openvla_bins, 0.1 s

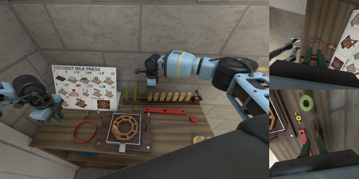R 95 7 675, -1 71 70, 7 -70 71, 26. L -356 143 490, -2 72 70, 8 -69 72, 18. Base. Head -16 45. Camera 618, 0 -71 -71

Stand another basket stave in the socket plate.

130 130 134 128 127 126 60 128 128 128 128 128 128 41 128 128 128 128 128
